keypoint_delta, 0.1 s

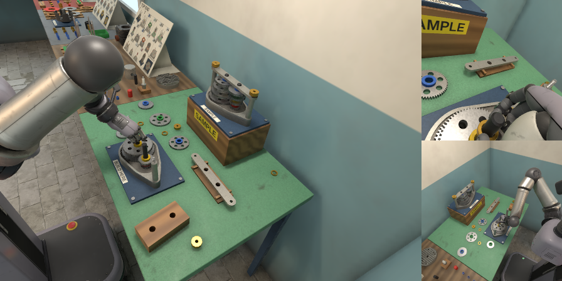R -187 539 591, 16 93 34, 85 5 -52, 11, tips 14 22 91, 15 54 92, 5 37 56, -9 35 50. Base. Camera 636, 7 67 74, 99 -10 0

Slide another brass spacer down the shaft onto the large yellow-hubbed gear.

R500522500503499498496499502t500502499i500497499m500500500r500500500 B500500500
